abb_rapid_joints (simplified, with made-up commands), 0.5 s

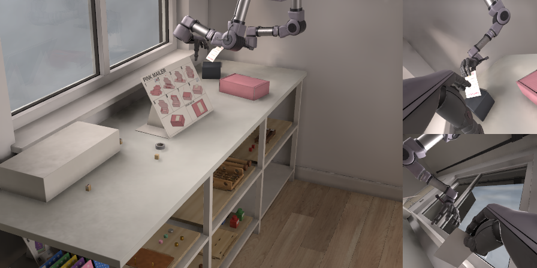R joints -11 2 92 107 -68 -104, 372 -13 969, 37 81 -45, 19 41 89, 0, tips 16 43 123, 21 54 124, 5 56 125, -11 53 121, -29 53 110. L joints -3 19 108 77 -90 -71, 369 181 973, 0 -36 -93, -8 93 -36, 96, tips 15 13 123, 26 -104 125, 5 -106 125, -16 -106 122, -40 -102 103. Torso joints 706. Base. Camera -1431 2549 1793, 55 -73 -41, -79 -61 1
T_ROB_R: MoveAbsJ [-11.0,2.1,91.6,107.0,-67.9,-104.4], v10, fine, tool0;
T_ROB_R: g_MoveTo 0.0;
T_ROB_R: Set_thumb [15.6,42.5,122.7];
T_ROB_R: Set_index [21.1,54.5,124.4];
T_ROB_R: Set_middle [5.0,56.4,124.9];
T_ROB_R: Set_ring [-11.3,53.3,121.0];
T_ROB_R: Set_little [-29.3,52.8,109.6];
T_ROB_L: MoveAbsJ [-3.0,19.5,107.8,76.8,-89.6,-71.2], v10, fine, tool0;
T_ROB_L: g_MoveTo 96.0;
T_ROB_L: Set_thumb [15.0,12.7,122.6];
T_ROB_L: Set_index [25.7,-103.7,125.0];
T_ROB_L: Set_middle [5.0,-106.3,125.3];
T_ROB_L: Set_ring [-16.1,-106.5,121.7];
T_ROB_L: Set_little [-39.8,-102.2,102.9];
Set_torso [706.2];
Set_base [0.0,0.0,0.0];

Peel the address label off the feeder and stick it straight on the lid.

T_ROB_R: MoveAbsJ [-11.2,2.0,91.8,106.9,-67.8,-104.4], v150, fine, tool0;
T_ROB_R: g_MoveTo 0.4;
T_ROB_R: Set_thumb [15.5,44.8,122.1];
T_ROB_R: Set_index [21.1,51.4,123.4];
T_ROB_R: Set_middle [5.0,54.8,123.8];
T_ROB_R: Set_ring [-11.5,53.1,120.9];
T_ROB_R: Set_little [-29.4,52.7,109.6];
T_ROB_L: MoveAbsJ [-3.1,19.5,107.9,76.8,-89.6,-71.2], v150, fine, tool0;
T_ROB_L: g_MoveTo 95.8;
T_ROB_L: Set_thumb [15.1,12.0,123.3];
T_ROB_L: Set_index [25.7,-105.6,124.1];
T_ROB_L: Set_middle [5.0,-105.6,125.0];
T_ROB_L: Set_ring [-15.9,-105.6,121.8];
T_ROB_L: Set_little [-39.7,-102.6,103.5];
Set_base [-47.5,2.4,4.8];
